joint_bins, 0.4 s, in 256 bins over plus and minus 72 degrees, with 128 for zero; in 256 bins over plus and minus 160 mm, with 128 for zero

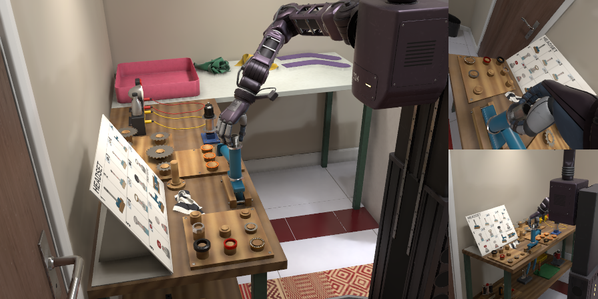R joints 60 78 -92 128 40 -38 40, 385 -220 987, 0 0 -100, 87 50 0, 31, tips 12 18 105, 18 61 105, 3 61 105, -11 61 103, -23 63 92. Torso joints 800. Base. Camera 611 913 1557, -15 -88 -46, -98 19 -4

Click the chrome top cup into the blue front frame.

127 127 128 127 126 129 129 95 128 128 128 128 128 128 128 128 128 128 128 128 128 128 128 128 128 128 128
